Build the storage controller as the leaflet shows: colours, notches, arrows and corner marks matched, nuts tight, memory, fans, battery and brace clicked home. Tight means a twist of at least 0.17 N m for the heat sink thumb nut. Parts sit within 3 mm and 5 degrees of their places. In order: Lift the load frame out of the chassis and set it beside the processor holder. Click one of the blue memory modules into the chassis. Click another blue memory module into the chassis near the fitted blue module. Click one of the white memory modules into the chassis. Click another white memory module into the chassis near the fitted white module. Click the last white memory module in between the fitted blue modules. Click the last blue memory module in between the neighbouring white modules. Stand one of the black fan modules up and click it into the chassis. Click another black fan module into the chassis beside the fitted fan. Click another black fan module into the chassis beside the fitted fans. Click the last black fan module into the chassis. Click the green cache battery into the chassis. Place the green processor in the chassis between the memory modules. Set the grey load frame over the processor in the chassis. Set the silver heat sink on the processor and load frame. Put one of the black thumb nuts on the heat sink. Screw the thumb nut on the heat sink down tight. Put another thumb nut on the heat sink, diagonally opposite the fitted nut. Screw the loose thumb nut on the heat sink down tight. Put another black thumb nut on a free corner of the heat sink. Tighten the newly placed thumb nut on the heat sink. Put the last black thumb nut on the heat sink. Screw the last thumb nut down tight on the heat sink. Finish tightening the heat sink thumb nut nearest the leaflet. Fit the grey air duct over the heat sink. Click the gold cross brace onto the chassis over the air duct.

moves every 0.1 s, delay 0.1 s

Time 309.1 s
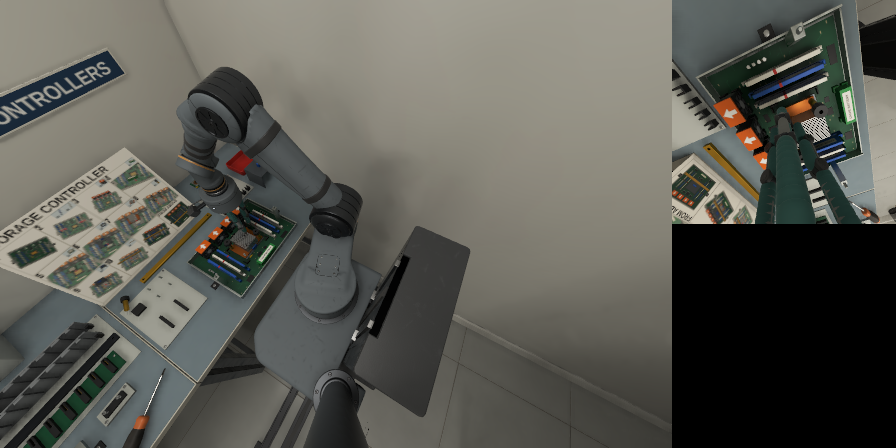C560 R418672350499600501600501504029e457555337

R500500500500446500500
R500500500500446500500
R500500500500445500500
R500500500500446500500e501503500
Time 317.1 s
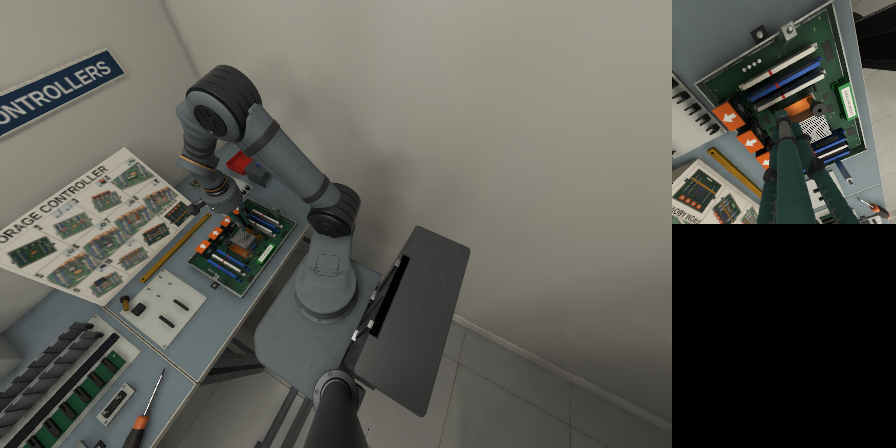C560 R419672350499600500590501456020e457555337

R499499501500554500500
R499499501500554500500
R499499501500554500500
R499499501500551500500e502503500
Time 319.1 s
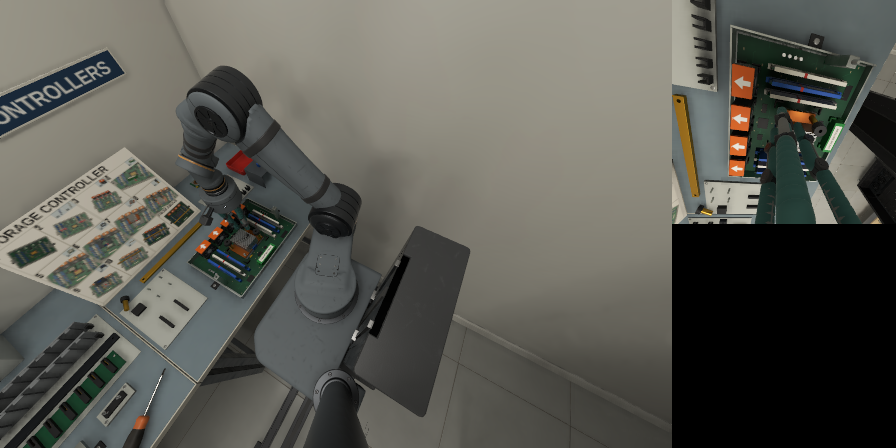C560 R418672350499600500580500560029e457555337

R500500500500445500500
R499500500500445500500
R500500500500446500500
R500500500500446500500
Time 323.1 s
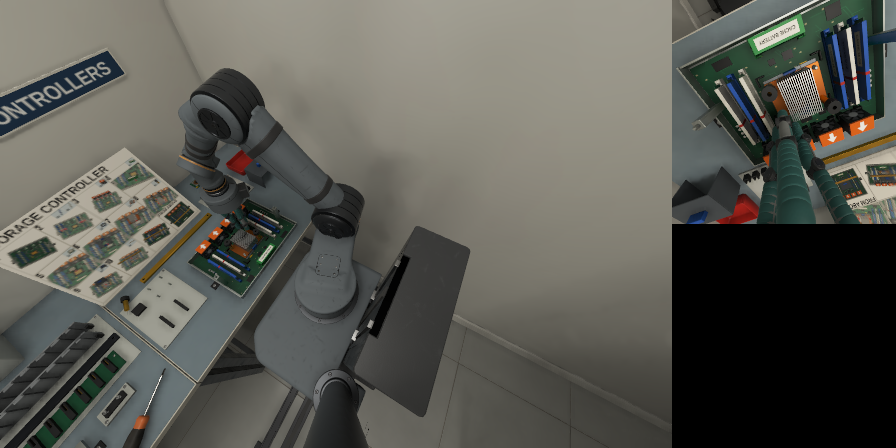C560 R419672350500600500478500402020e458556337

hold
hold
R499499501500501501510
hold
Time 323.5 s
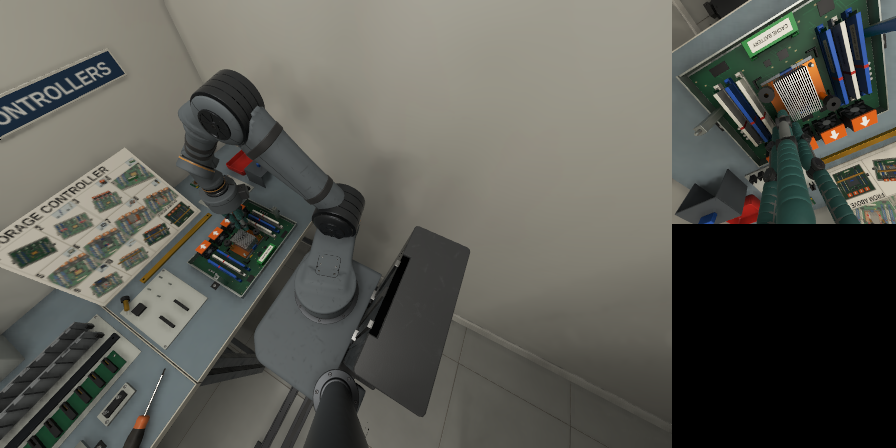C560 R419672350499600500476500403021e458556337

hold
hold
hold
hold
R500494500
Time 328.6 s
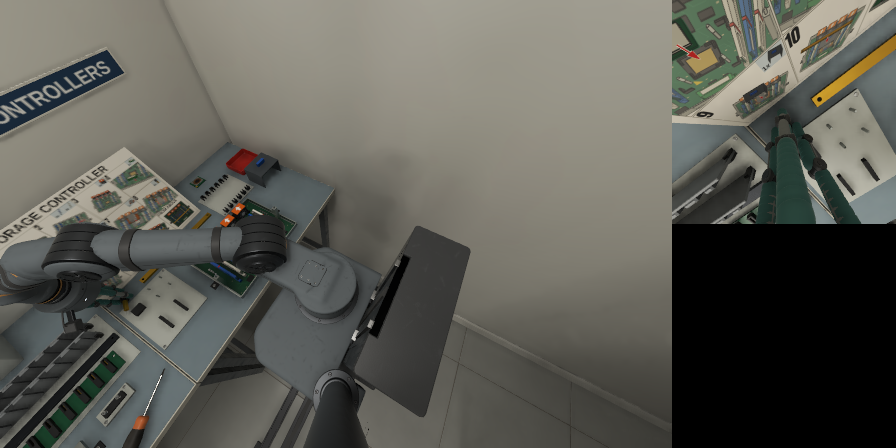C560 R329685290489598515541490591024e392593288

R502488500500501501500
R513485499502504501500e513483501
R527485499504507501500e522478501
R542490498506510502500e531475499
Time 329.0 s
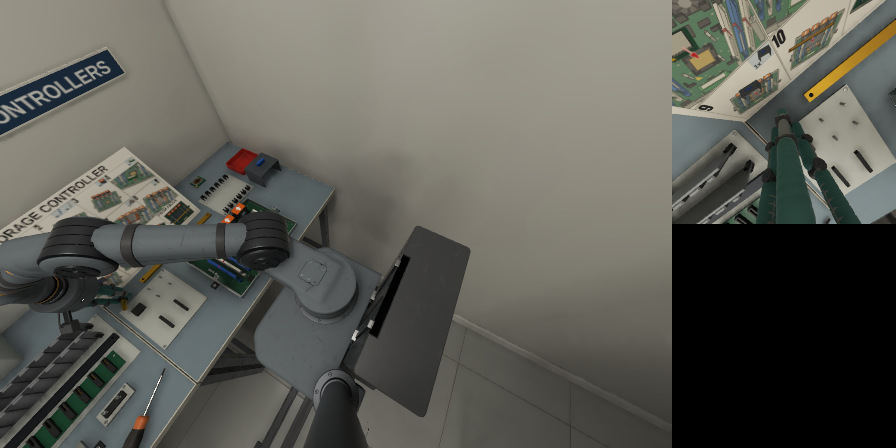C560 R335679290488598519546489588024e397586289

R552496497508513503500
R550500497508513503500
R541502497506511503500
R524508498503507501500
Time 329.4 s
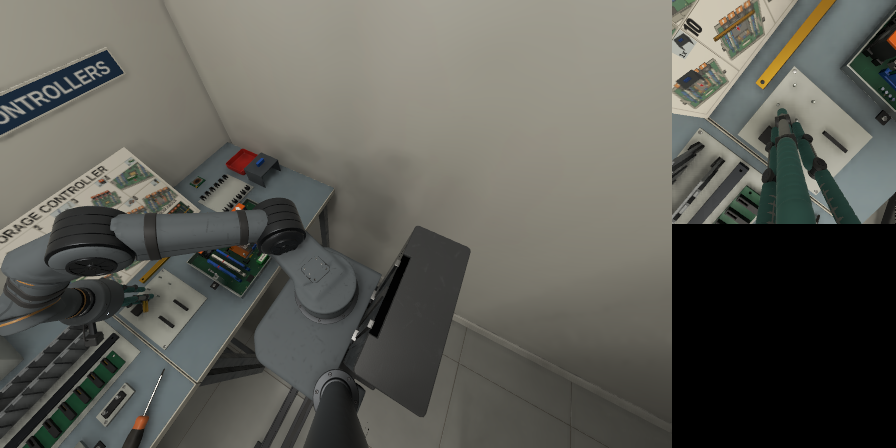C560 R355678289486594530562484577024e411578286

R510512499
R501511500
R499506500
R500503500
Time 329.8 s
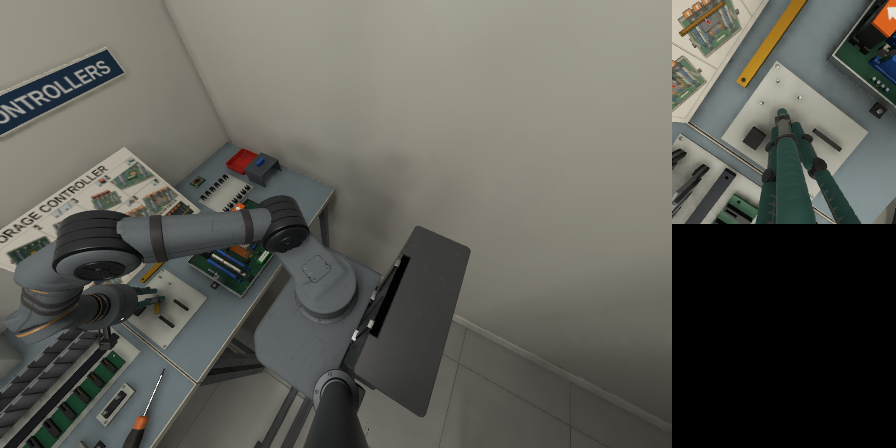C560 R358682288488594532564483575024e411580285

R500503500
R500503500
hold
hold
R500502500501500500511
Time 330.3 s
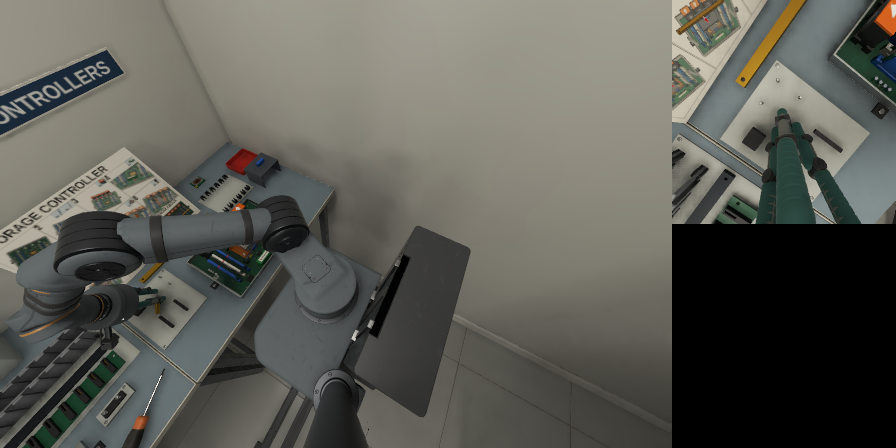C560 R358683288488594531564483575024e411580285

hold
R500501499500500500500
hold
hold
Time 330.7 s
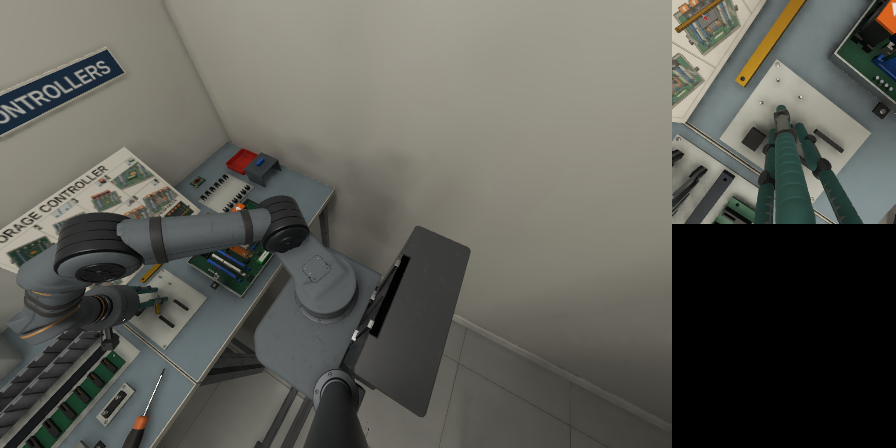C560 R358683288488594532564483575036e411581285

hold
R500494500
R500487500499499500503
R500478500496496497500
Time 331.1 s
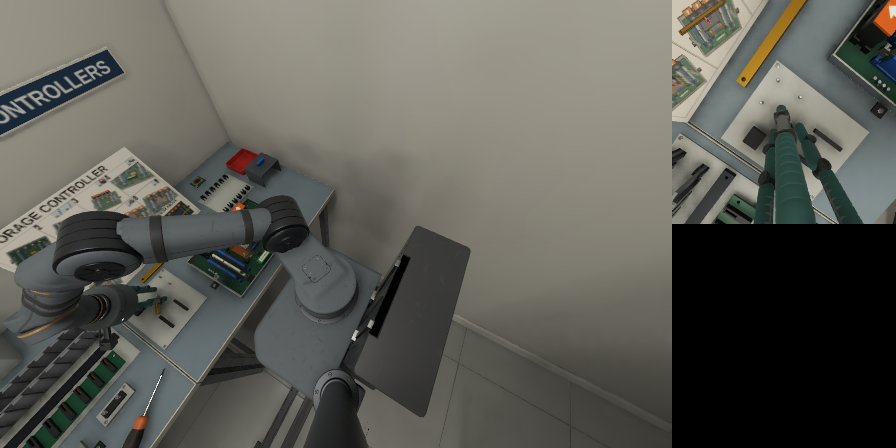C560 R358681288487594531563483576037e412578285

R500474501492491493500
R500483501485483490500
R500494501480477488500
R499499502477474488500
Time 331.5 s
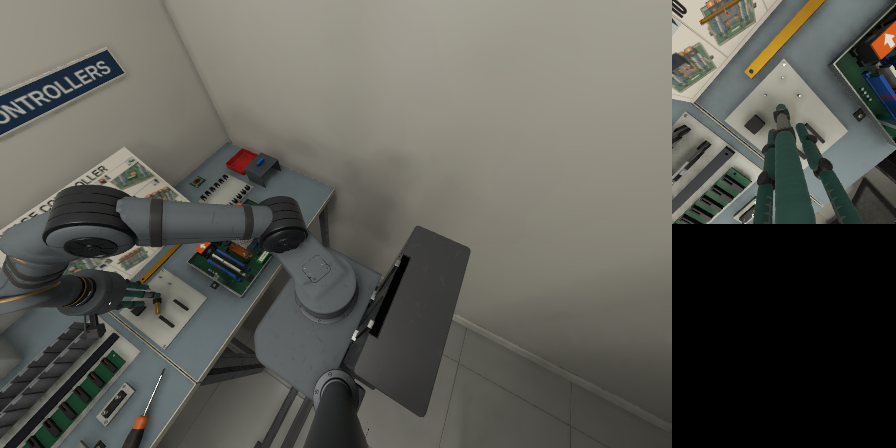C560 R358673289496599510542493591038e411572295

R498500501475474490500
R498500501474474494500
R499499501473474496500
R499498501472475499500
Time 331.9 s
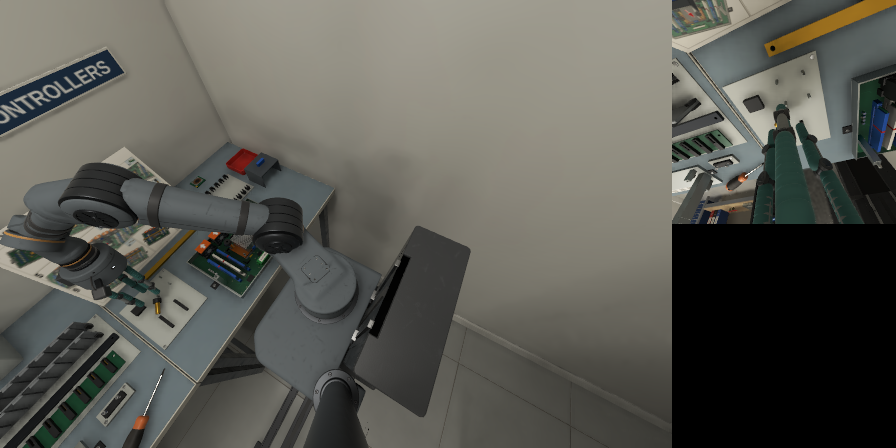C560 R357673289510596474504526597038e404579310

R498500501472477501500
R498503502473479502500
R499506501476482503500
R500511500486490503500
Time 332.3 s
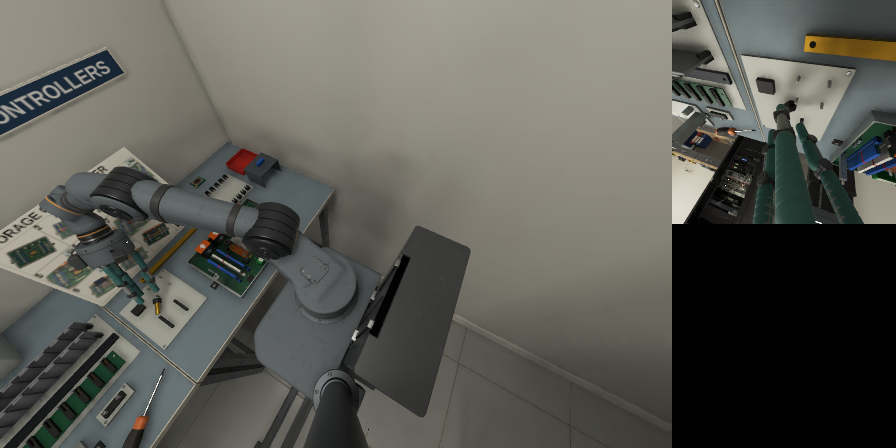C560 R357674290521580444475560576038e396596320

R501513500495497501500
R501508500
hold
hold
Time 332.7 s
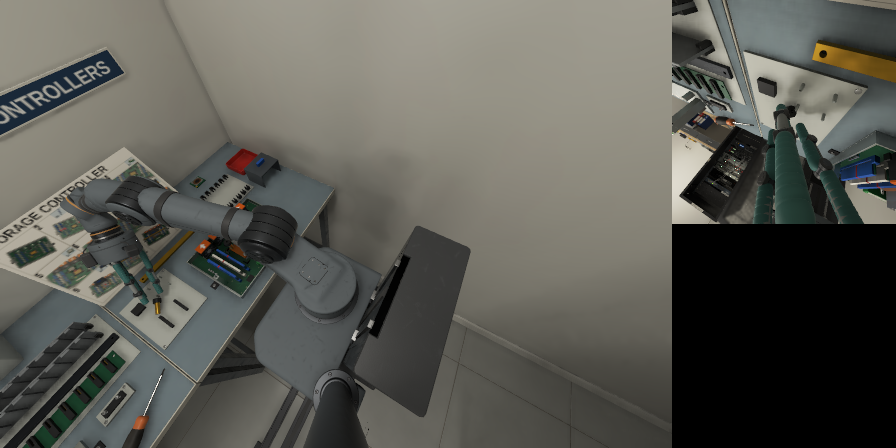C560 R357677290522577441472563572038e395600322

hold
hold
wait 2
R501503499
R502506497
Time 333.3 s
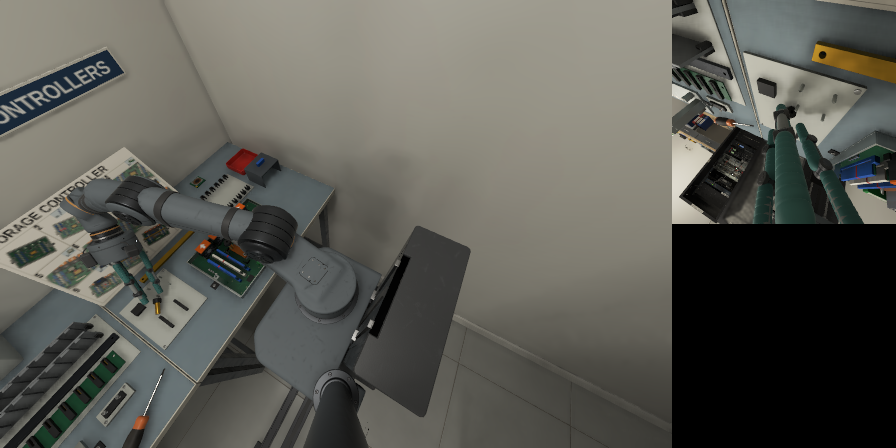C560 R357677290522578441472563573038e395600322

R503509494500499500500
R504511493
R503510494
R502508497
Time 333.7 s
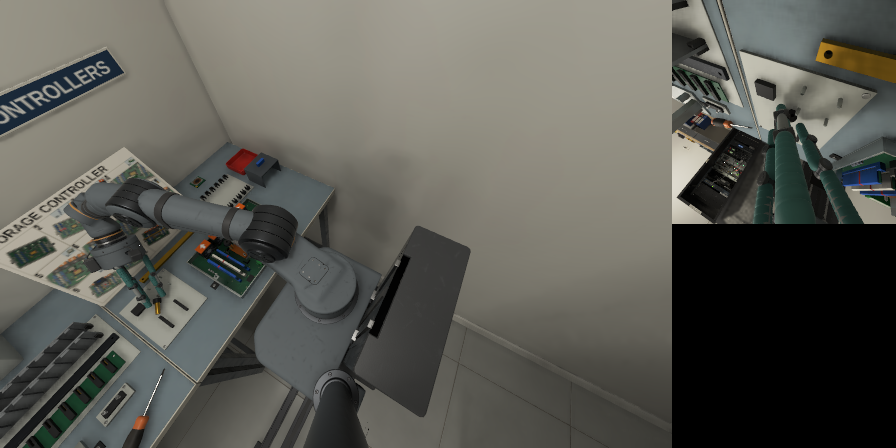C560 R359681288523578441472563572038e395601321

R501504498
R500501499499500500480
R500500500
R500501500
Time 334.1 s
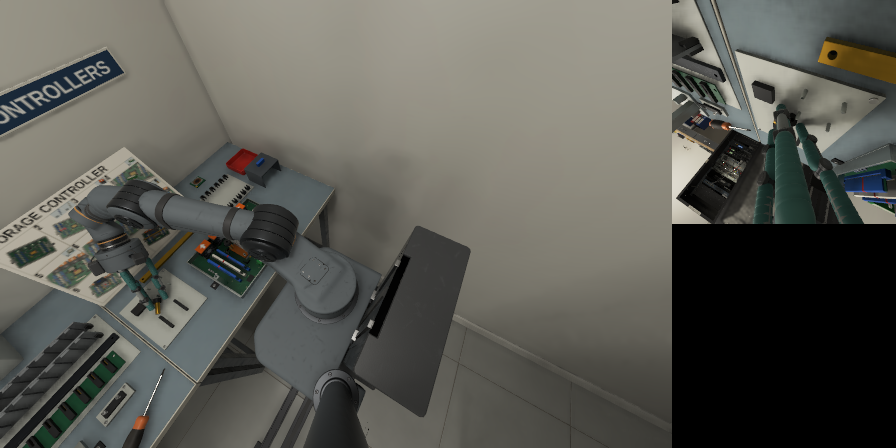C560 R359683287523577441472564572037e395602321

hold
hold
hold
hold
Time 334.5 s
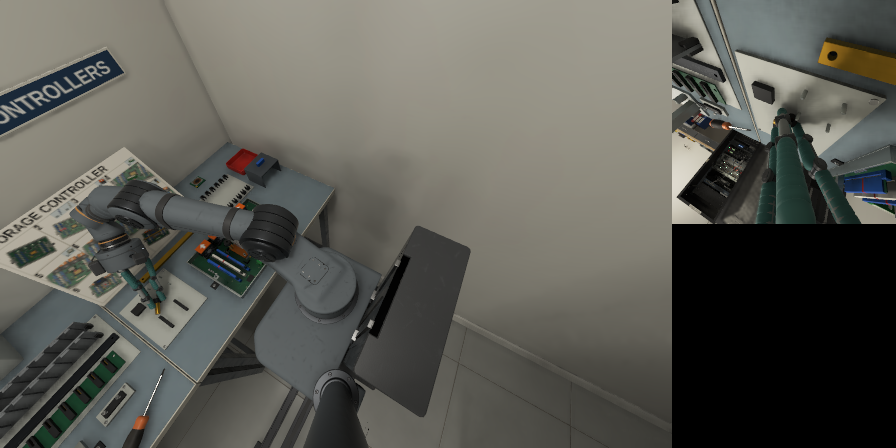C560 R359683287523577441472564572025e395602320

hold
R500500500500500500504
hold
R500499500
R500493500
R501486500501500499500
R504475502502501498500
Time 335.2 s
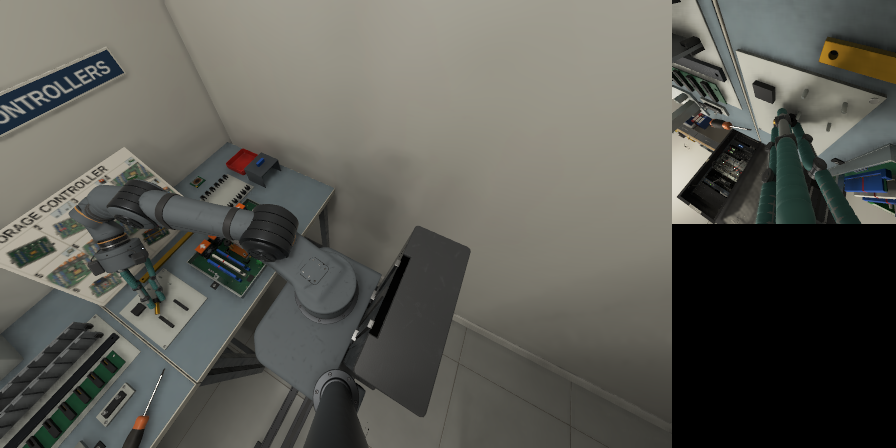C560 R359682287523577441472564572024e395601320

R507466504504504495500
R517465511510509489500e512469500
R528473517516513483500
R535485522521518479500
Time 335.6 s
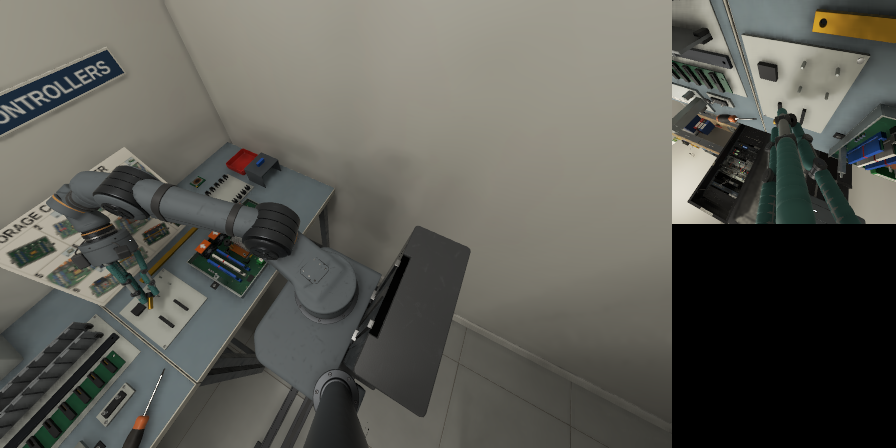C560 R364668290526581447487557581024e400586320

R540495525525521476500
R542500526528522477500
R541501526529522479500
R542501526530523481500
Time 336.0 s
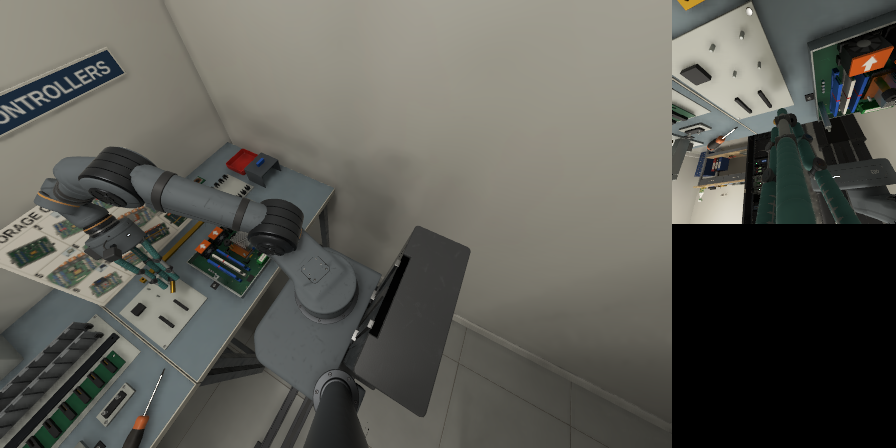C560 R382665301540586469529520593024e406576318

R541501527531523483500
R541500527533522485500
R541500526534522486500
R541500527535522488500
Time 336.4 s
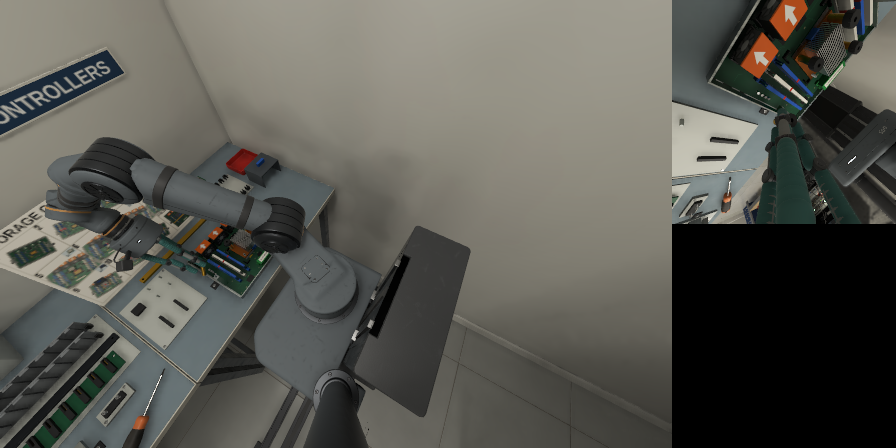C560 R400665312553584493559469574024e410570314

R539500527534521491500e507500496
R535503523531518493500e505504496
R530506519526514495500e501506496
R516510510515508497500e497510498
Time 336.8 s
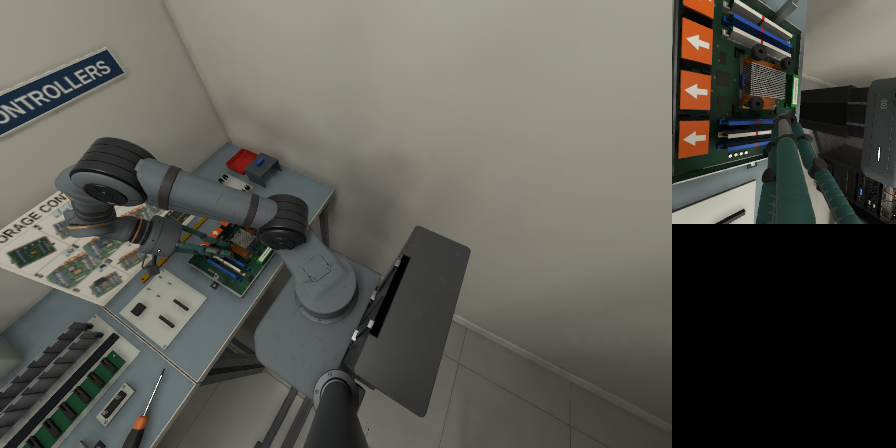C560 R414665322563577512570437535024e412570313

R504513503
R500509501
hold
hold
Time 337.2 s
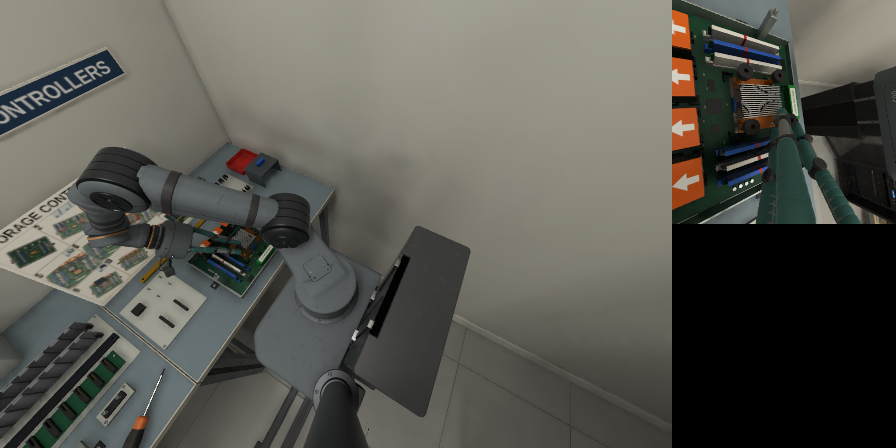C560 R419670325566573518570432522024e411574313

hold
hold
hold
hold
